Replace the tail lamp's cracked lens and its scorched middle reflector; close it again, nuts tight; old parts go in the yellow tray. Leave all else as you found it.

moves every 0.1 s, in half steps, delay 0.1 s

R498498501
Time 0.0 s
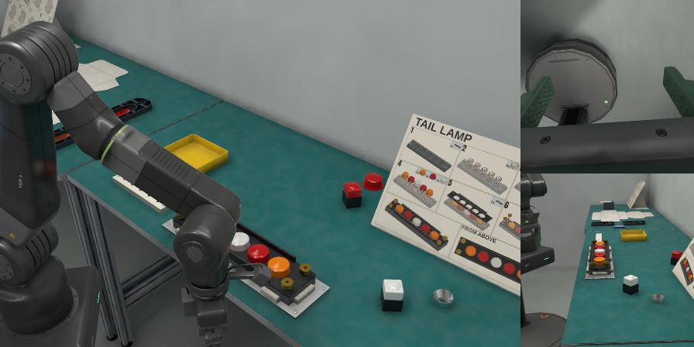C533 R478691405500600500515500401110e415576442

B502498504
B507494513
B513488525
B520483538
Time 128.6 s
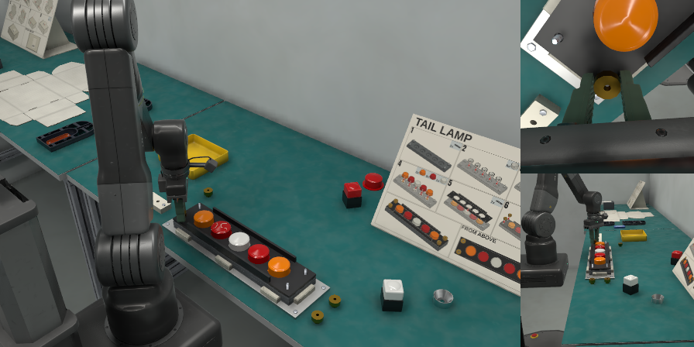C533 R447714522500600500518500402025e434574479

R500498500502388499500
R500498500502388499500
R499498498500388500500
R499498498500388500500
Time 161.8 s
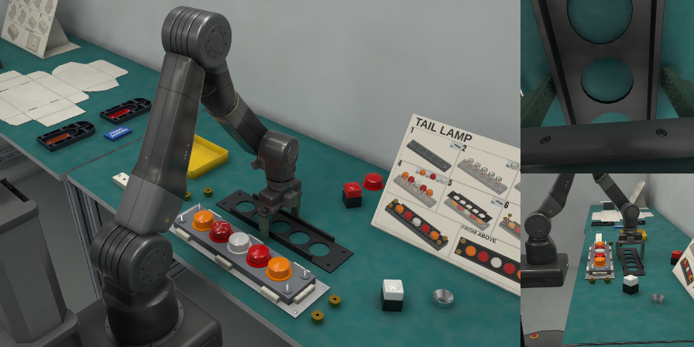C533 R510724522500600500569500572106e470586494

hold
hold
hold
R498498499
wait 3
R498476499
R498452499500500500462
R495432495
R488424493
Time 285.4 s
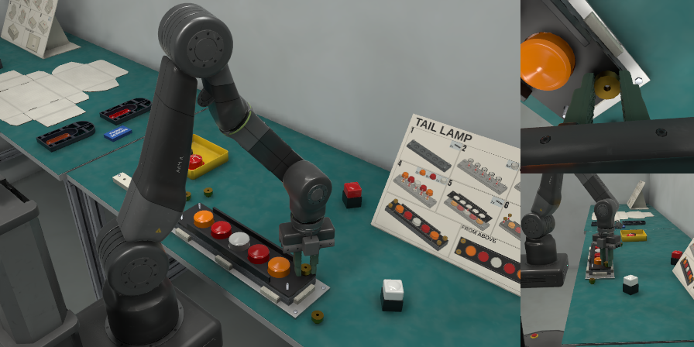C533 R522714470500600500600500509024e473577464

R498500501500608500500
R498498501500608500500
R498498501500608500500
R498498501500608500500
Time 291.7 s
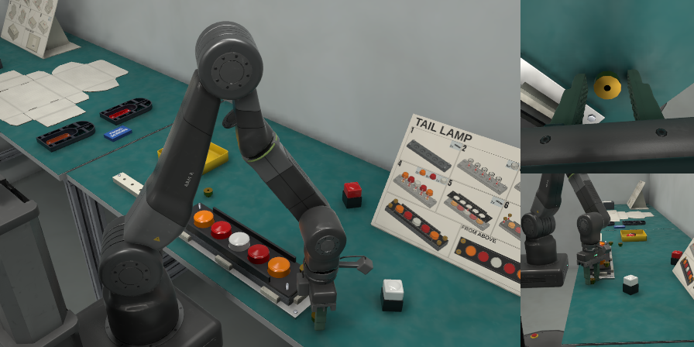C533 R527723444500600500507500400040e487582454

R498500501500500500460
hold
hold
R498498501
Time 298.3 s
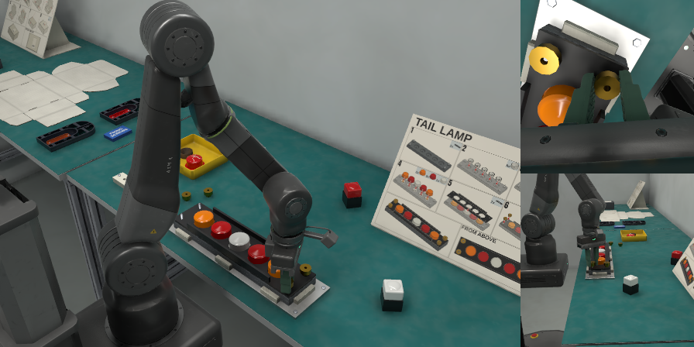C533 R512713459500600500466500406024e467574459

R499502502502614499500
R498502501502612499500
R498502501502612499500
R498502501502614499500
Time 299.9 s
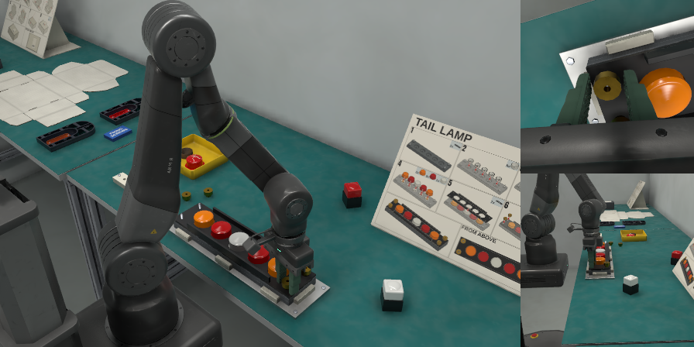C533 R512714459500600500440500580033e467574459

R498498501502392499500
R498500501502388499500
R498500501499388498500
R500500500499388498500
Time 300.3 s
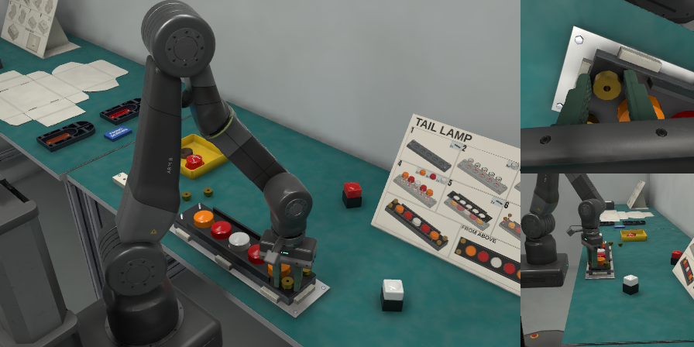C533 R512713459500600500402500521033e467574459

R500498500500388500500
R500498500500388500500
R498498501500388500500
R498500499500388500500
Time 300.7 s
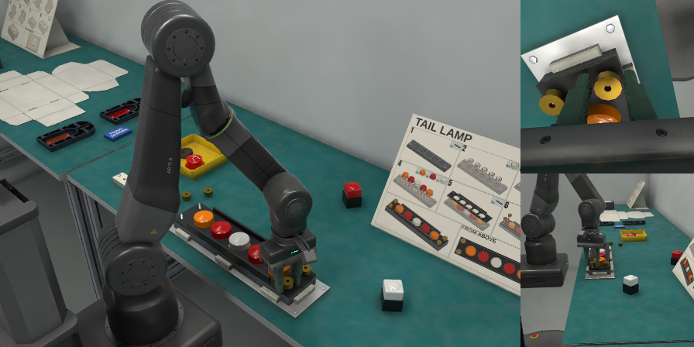C533 R512713459500600500419500441033e467574459

R498500501500388500500
R498500501500388500500
R500498500500386500500
R500498500499386498500
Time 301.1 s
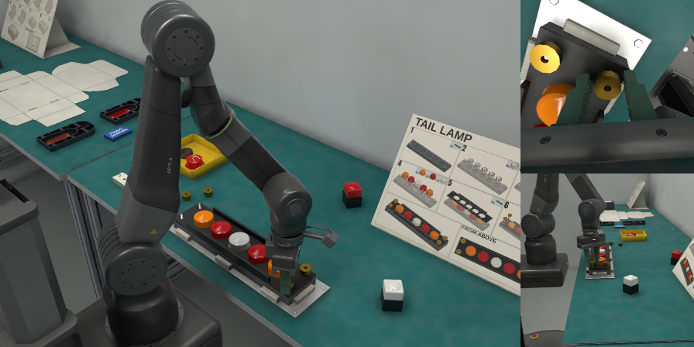C533 R512713459500600500489500401033e467574459

R498498501499388498500
R498500501500388500500
R500500500500388500500
R499500498500388500500
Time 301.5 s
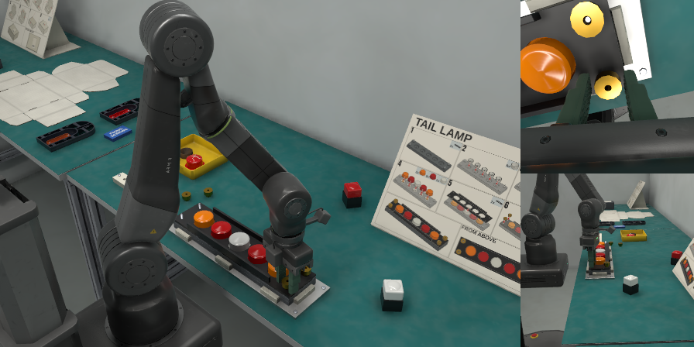C533 R512713459500600500574500433033e467574458

R498498499499388498500
R498498501499388498500
R498498501500388500500
R500500500498388501500
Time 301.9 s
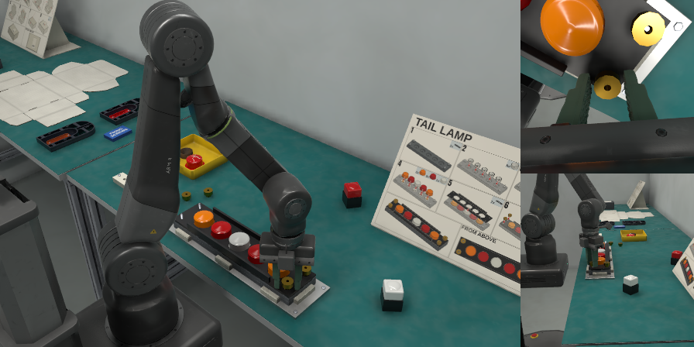C533 R512713459500600500600500509033e466574458

R500500500500388500500
R498498501500394500500
R498498501499434498500
R498500501499476498500
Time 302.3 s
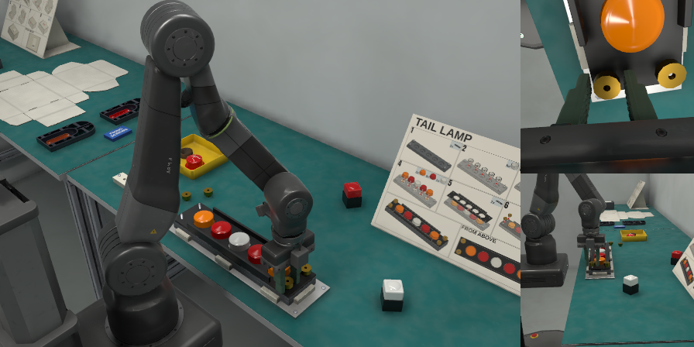C533 R512713459500600500569500572033e467574458

R498500501500496500500
R500500500500500500468
hold
hold
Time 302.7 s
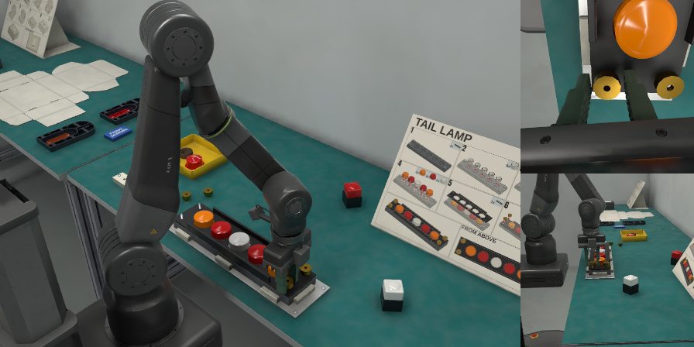C533 R512713459500600500561500579033e466574459

hold
hold
hold
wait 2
R498498501500546500500
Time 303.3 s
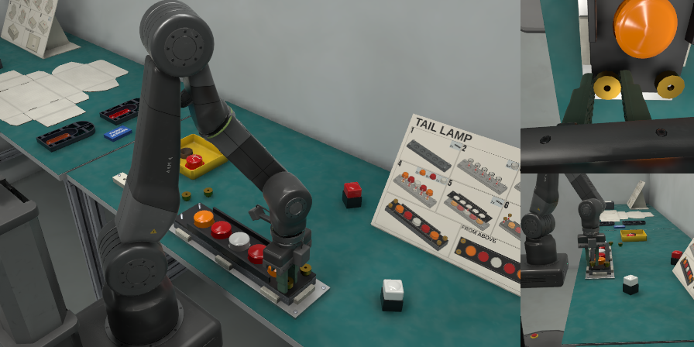C533 R512713459500600500561500579025e467574458

R498498501500592500500
R498498501500610500500
R498498501500612500500
R498498501500614500500
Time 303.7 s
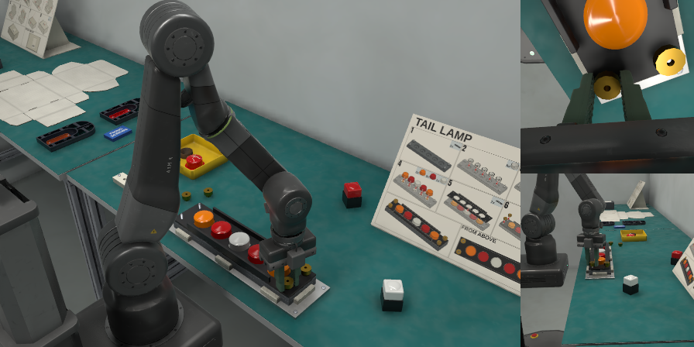C533 R512713459500600500593500537025e466574459

R498498501502614499500
R498498501502612499500
R498498501500612500500
R498498501500612500500
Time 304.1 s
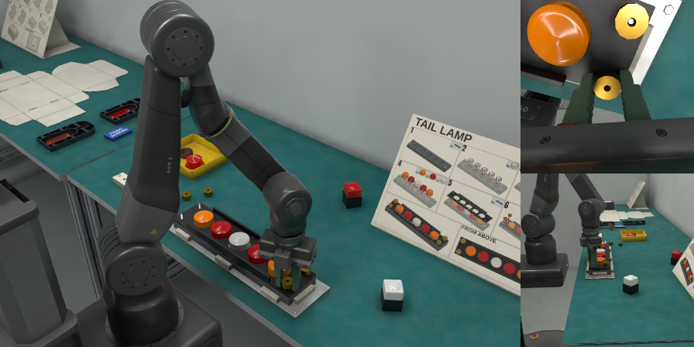C533 R512713459500600500590500455025e467574458

R498498501500612500500
R498498501500612500500
R498498501502614499500
R498498501500614500500
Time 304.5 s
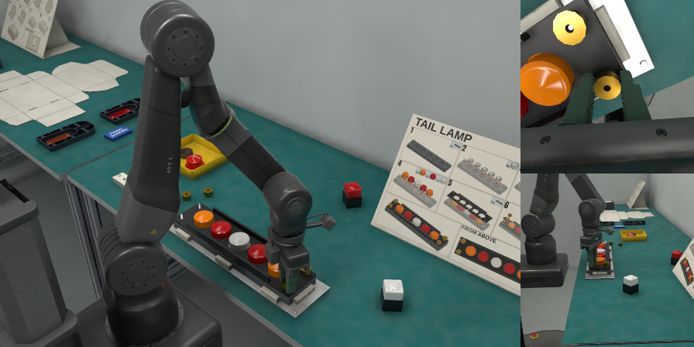C533 R512713459500600500527500404025e467574459

R498498501500612500500
R498498501502612499500
R498498501502612499500
R498498501500612500500
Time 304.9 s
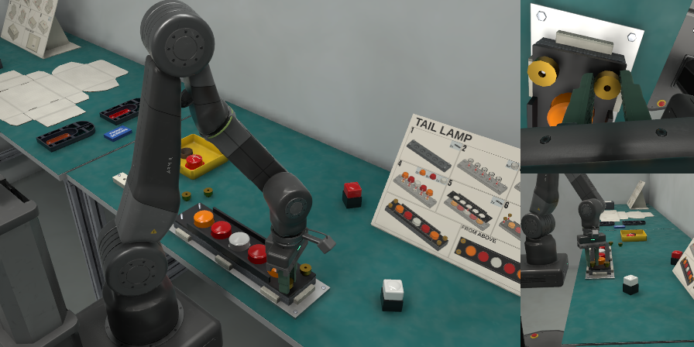C533 R512713459500600500447500415025e467574459

R498498501500614500500
R498498501502614499500
R498498501502612499500
R498498501500612500500
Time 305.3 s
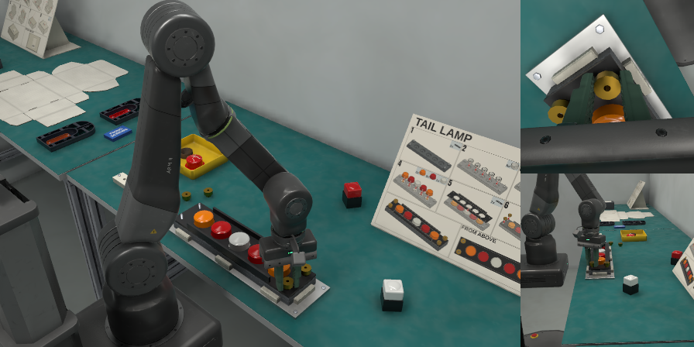C533 R512713459500600500401500483025e467574459

R498498501500612500500
R498498501500612500500
R498498501500606500510
R498498501500566500507
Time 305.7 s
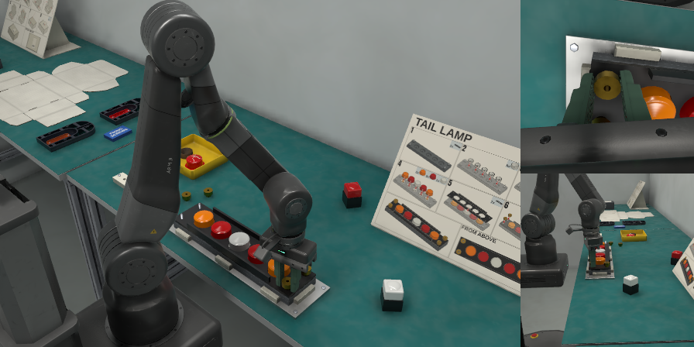C533 R512713459500600500421500561025e467574459

R498498501500524500500
hold
R500500500500492500500
R500500500500454500500
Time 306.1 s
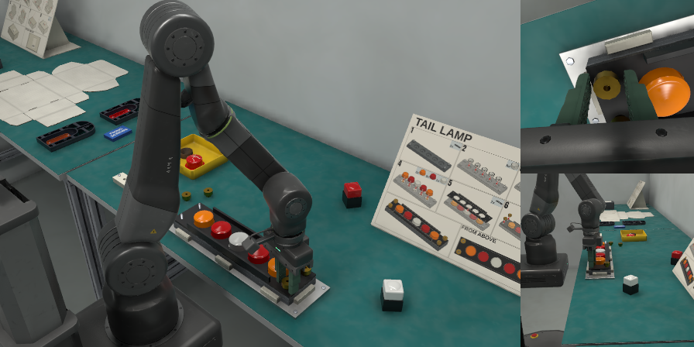C533 R512713459500600500442500582032e467574458

R498500501500412500500
R498500501500392500500
R498500501500388500500
R500498500500388500500
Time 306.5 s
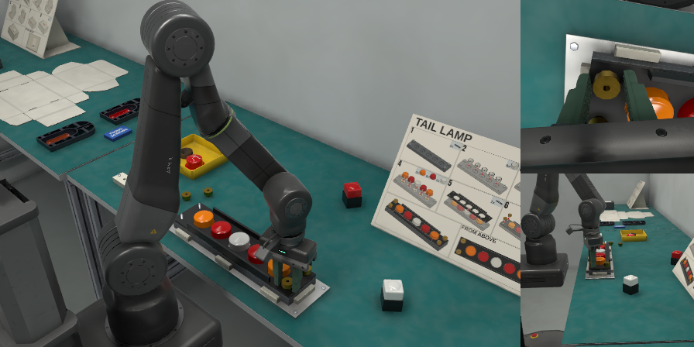C533 R512713459500600500409500541032e467574459

R500498500500388500500
R500500500500388500500
R498500499500386500500
R498500499500386500500
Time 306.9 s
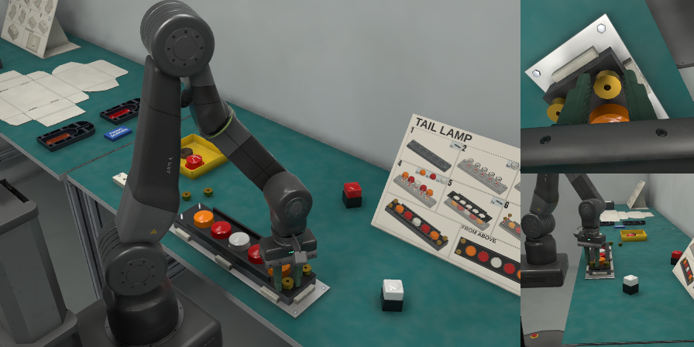C533 R512713459500600500408500460032e467574459

R498498501500388500500
R500500500500388500500
R500500500500388500500
R498500501500388500500
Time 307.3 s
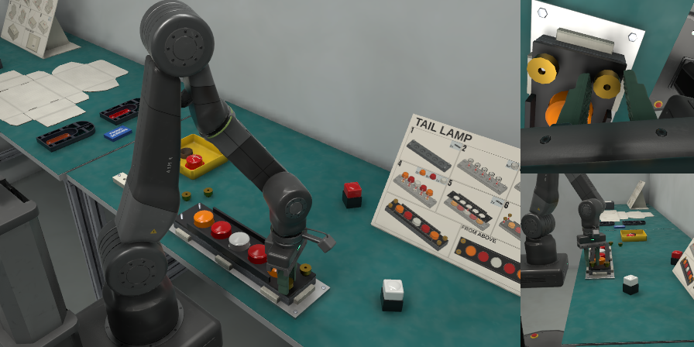C533 R512713459500600500479500402032e467574459

R498498501500388500500
R498498501500388500500
R500500500500388500500
R500500500500388500500
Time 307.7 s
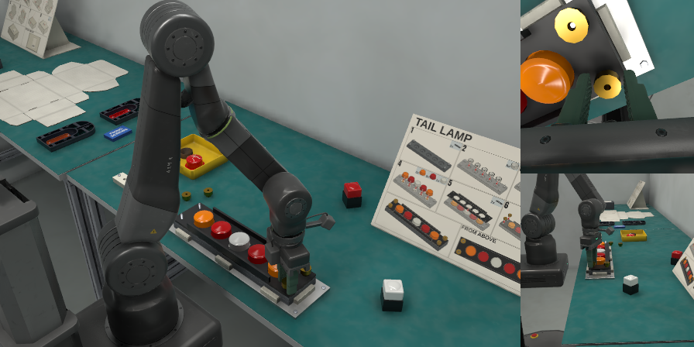C533 R512713459500600500549500413032e467574458

R500500500500388500500
R498498501500388500500
R498498501500386500500
R498500501500386500500
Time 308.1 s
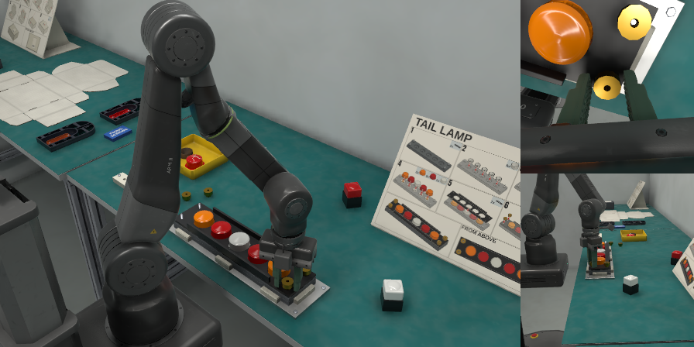C533 R512713459500600500598500478032e467574459

R500500500500388500500
R500500500499388498500
R498498499501396498500
R498498499500434500500
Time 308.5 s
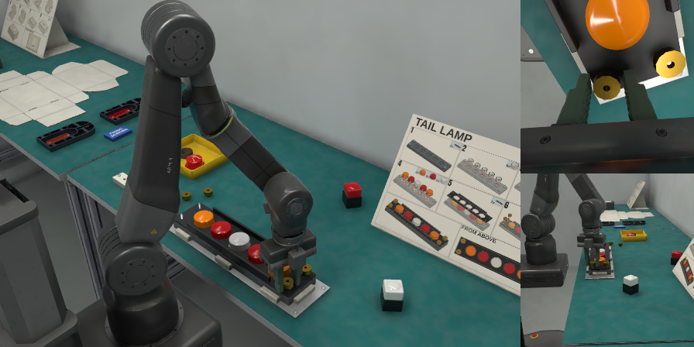C533 R512713459500600500582500558032e467574459

R500500500500476500500
hold
R498500501500500500468
hold
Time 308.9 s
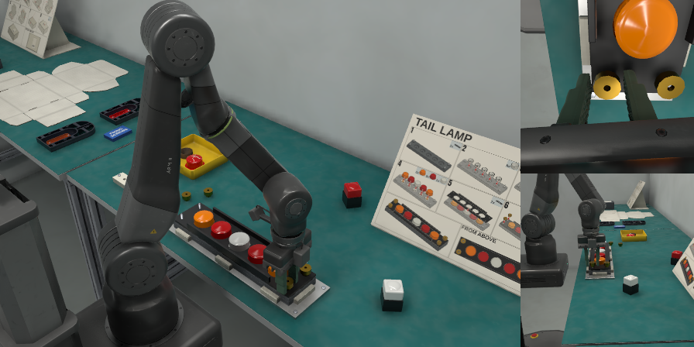C533 R512713459500600500561500579032e467574459

hold
hold
hold
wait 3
R500498500500546500500
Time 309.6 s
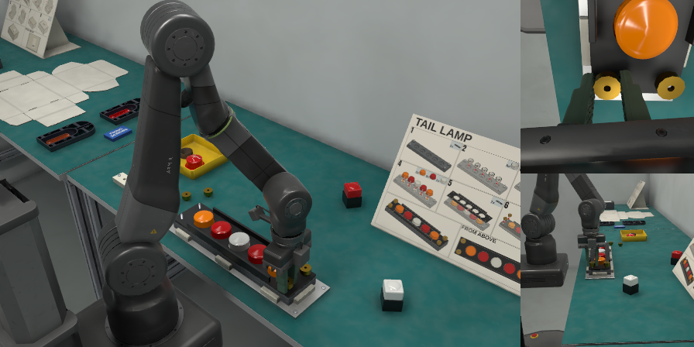C533 R512713459500600500561500579025e467574459

R500498500500594500500
R500498500500612500500
R500498500500612500500
R498498501500612500500
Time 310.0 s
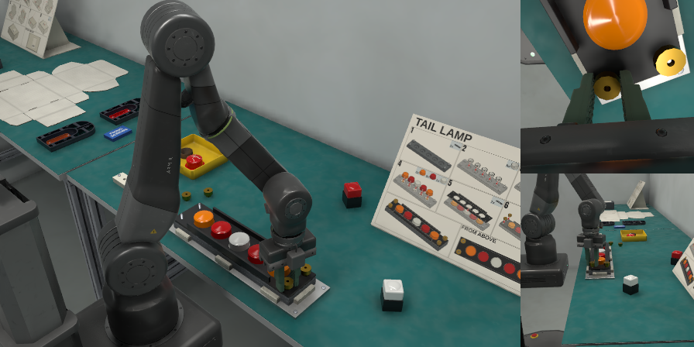C533 R512713459500600500593500536025e467574459

R498498501500612500500
R498498501500612500500
R498498499500612500500
R498498499500612500500
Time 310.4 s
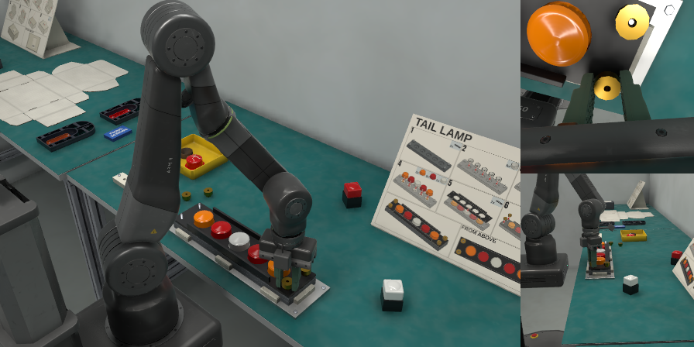C533 R512713459500600500590500456025e467574459

R498498501500612500500
R498498501500614500500
R498498501500614500500
R498498501500612500500
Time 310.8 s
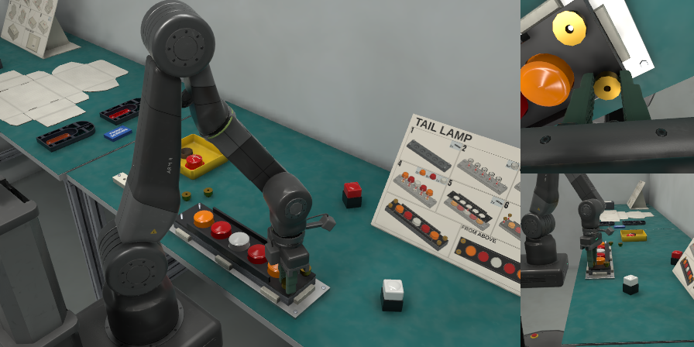C533 R512713459500600500527500404025e467574459

R498498501500612500500
R498498501500612500500
R498498501500612500500
R499498502500612500500
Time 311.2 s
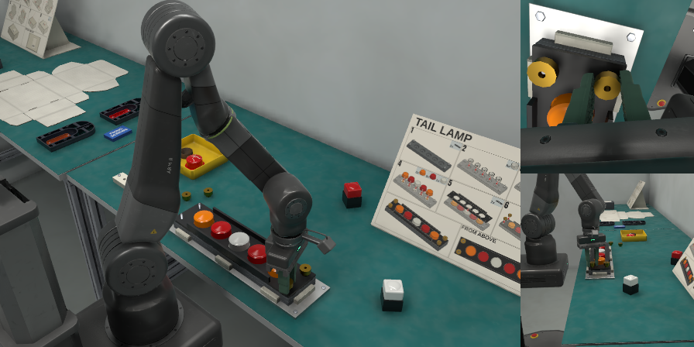C533 R512713459500600500447500415025e467574459

R499498502500614500500
R498498501500614500500
R498498501500612500500
R498498501500612500500
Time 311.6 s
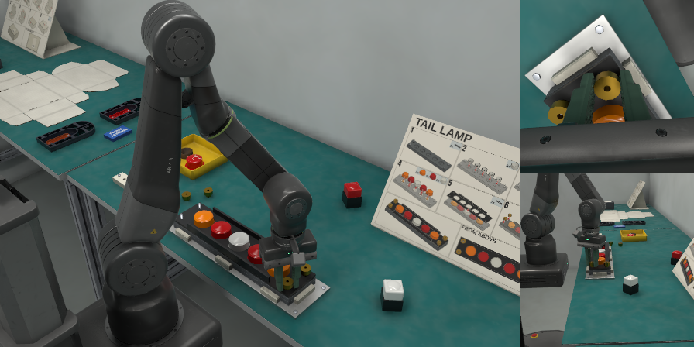C533 R512714459500600500401500483025e467574459

R498498501500612500500
R498498501500612500500
R500498500500606500510
R500498500500566500508
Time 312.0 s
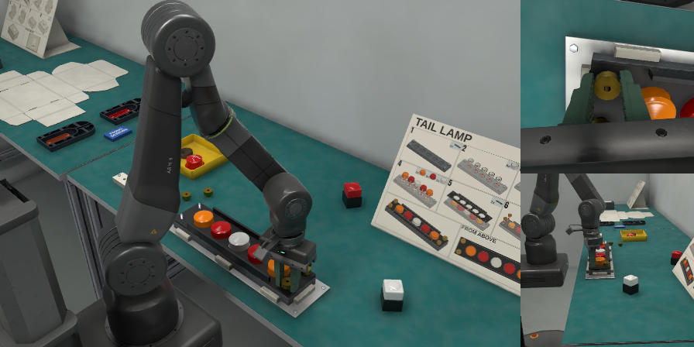C533 R512714459500600500421500561025e467574459

R500498500500524500500
hold
R498500501500492500500
R498500501500454500500
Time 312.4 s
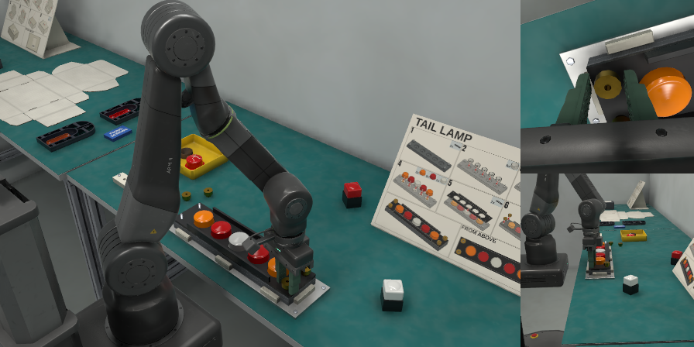C533 R512713459500600500442500582033e467574459

R498500501500412500500
R498500501500392500500
R498500501500388500500
R500498500500386500500
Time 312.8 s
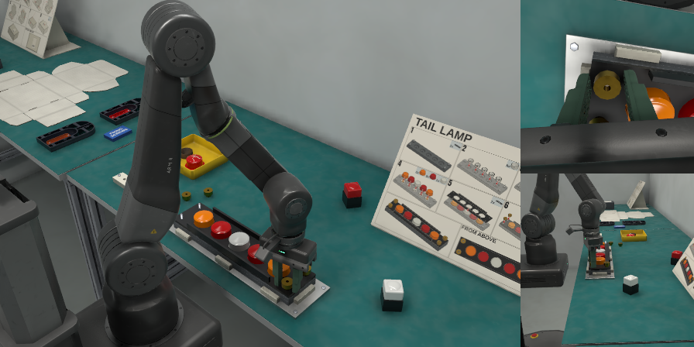C533 R512714459500600500405500531033e467574459

R500498500500386500500
R500500500502388499500
R498500501500388500500
R498500501500388500500
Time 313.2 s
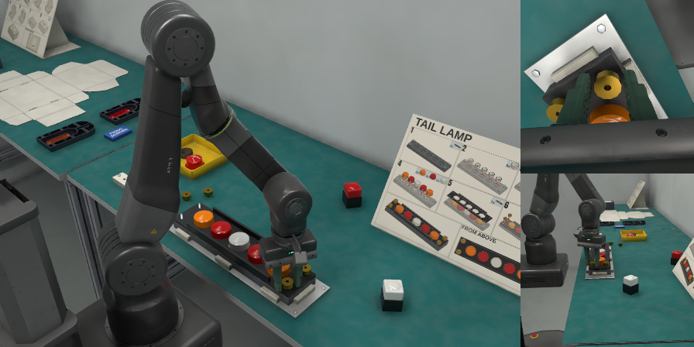C533 R512713459500600500409500459033e467574459

R498498501500388500500
R499498498500388500500
R500500500500388500500
R500500500500388500500
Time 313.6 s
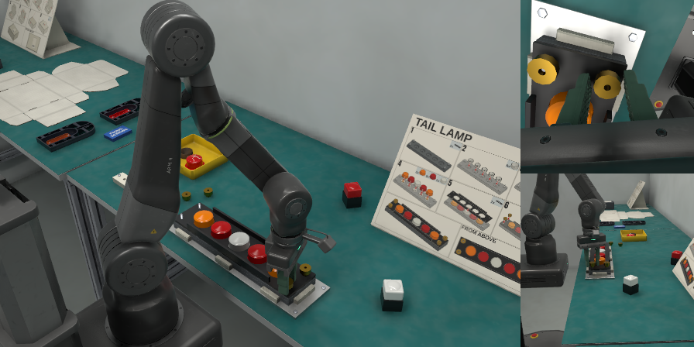C533 R512713459500600500469500405033e467574459

R498500501500388500500
R498498501500388500500
R498498501500386500500
R500500500500386500500
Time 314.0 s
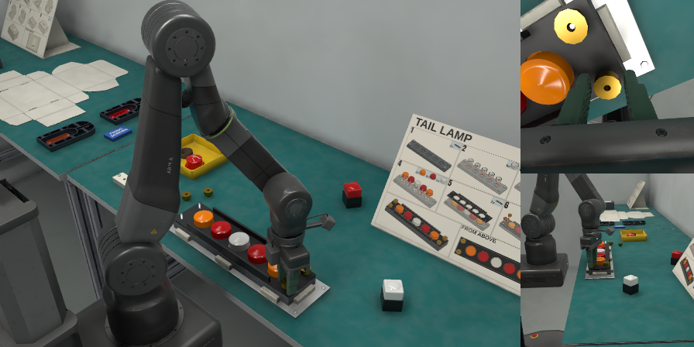C533 R512713459500600500549500413033e467574459

R500500500500388500500
R500500500499388498500
R498498499499388498500
R498498499500388500500
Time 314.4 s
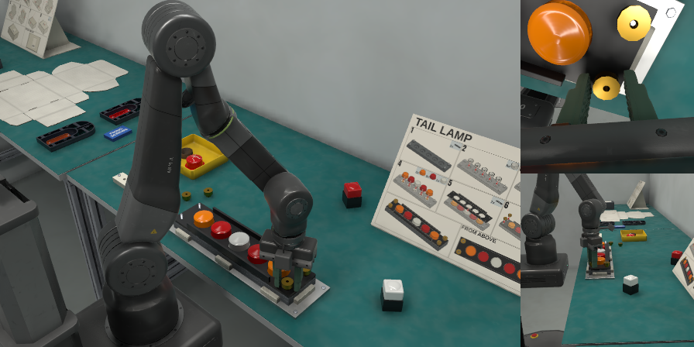C533 R512714459500600500598500479033e467574459

R498500501500388500500
R500500500500388500500
R498500501500388500500
R498500501500388500500
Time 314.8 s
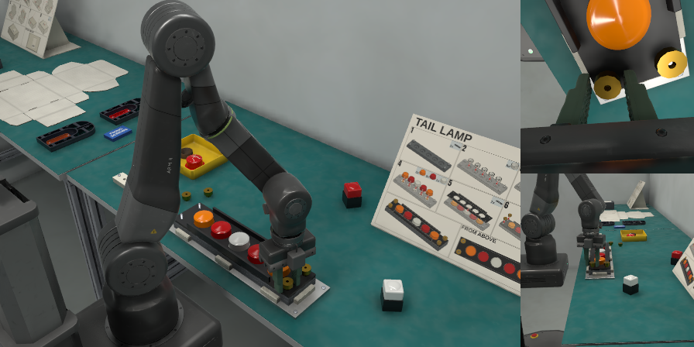C533 R512713459500600500582500558033e467574459

R498500501500394500500
R500498500500434500500
R500498500500476500500
hold
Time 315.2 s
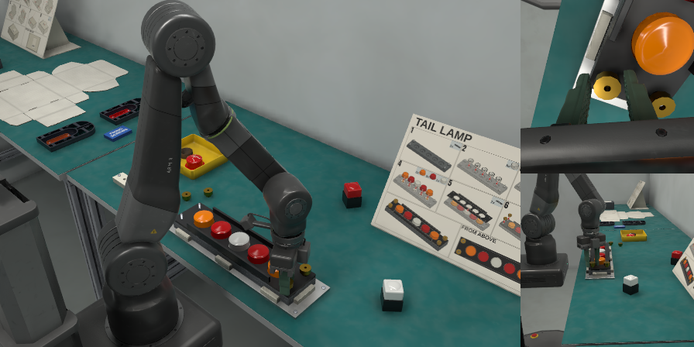C533 R512713459500600500524500597033e467574459

R498500501500500500468
hold
hold
hold
hold
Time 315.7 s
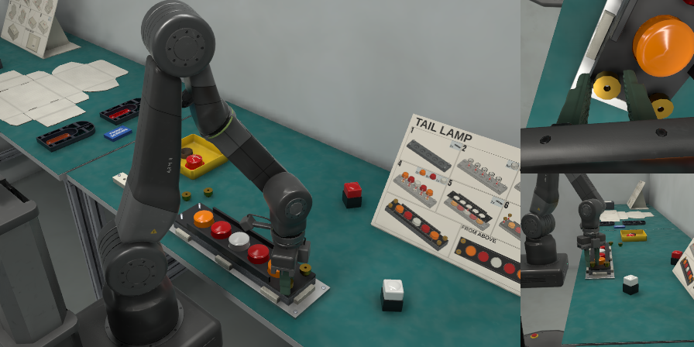C533 R512714459500600500524500597025e467574459

hold
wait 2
R500500500500546500500
R500500500500592500500
R500500500500612500500
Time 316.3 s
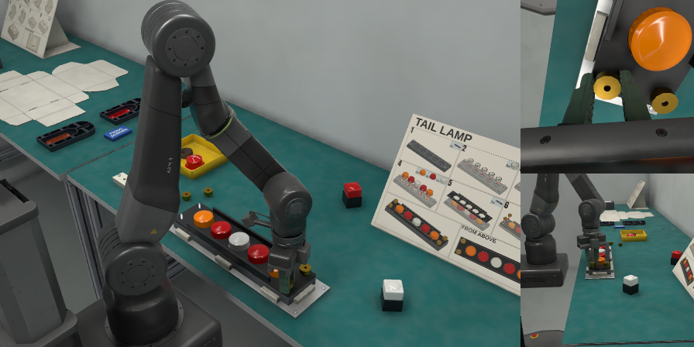C533 R512714459500600500545500589025e467574459

R500500500500612500500
R500500500500612500500
R500500500500612500500
R499500498500614500500
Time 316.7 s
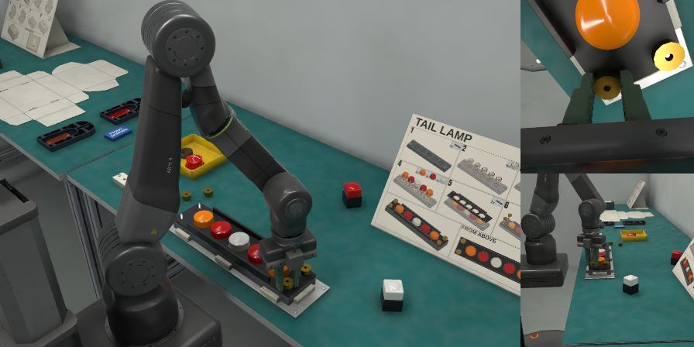C533 R512714459500600500596500527025e467574459

R499500498500614500500
R498500499500612500500
R498500501500612500500
R498500501500612500500
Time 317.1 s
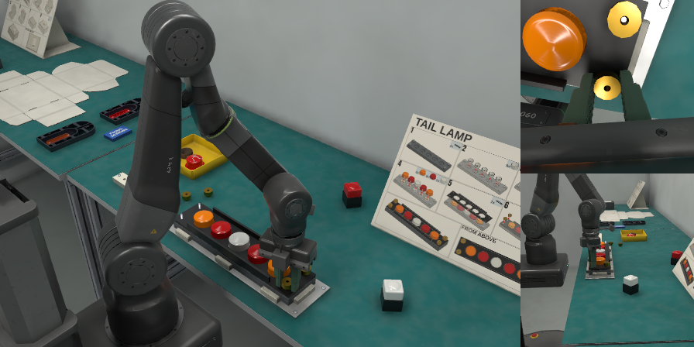C533 R512714459500600500584500446025e467574459

R498500499500612500500
R498500499500612500500
R498500501500612500500
R498500501500614500500
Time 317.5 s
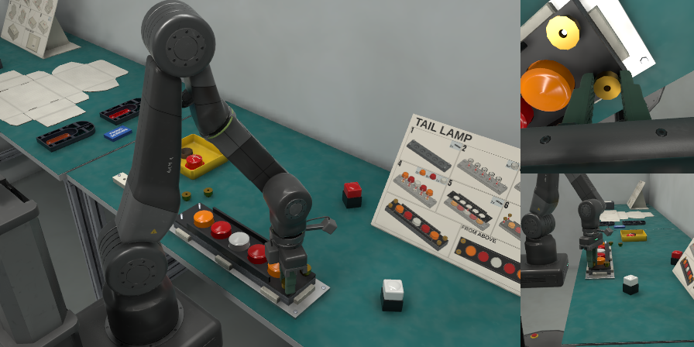C533 R512714459500600500507500400025e467574459

R498500501500614500500
R498500501500612500500
R498500501500612500500
R498500501500612500500
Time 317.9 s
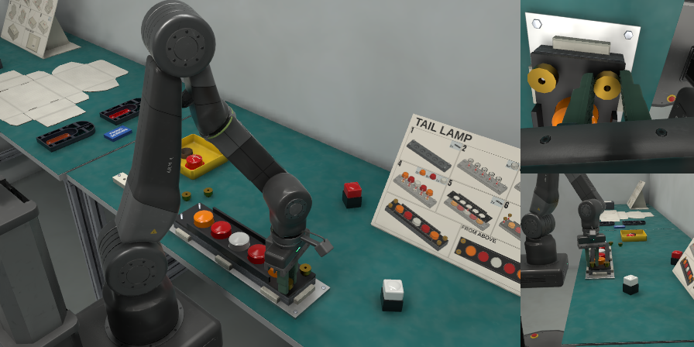C533 R512714459500600500430500428025e467574459

R498500501500612500500
R498500501500612500500
R498500501500614500500
R498500501502614499500
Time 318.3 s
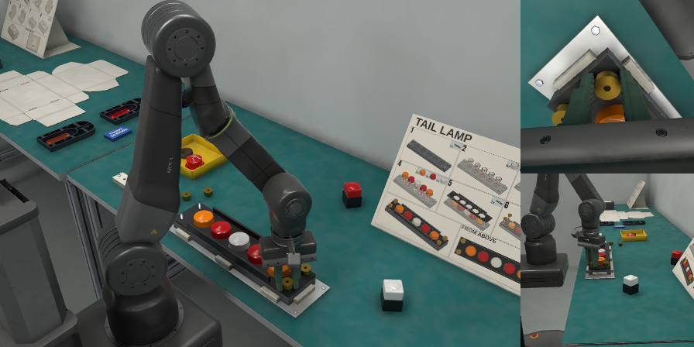C533 R512714459500600500400500493025e467574459

R498500501502612499500
R498500501500612500500
R500500500500604500510
R500500500500566500507
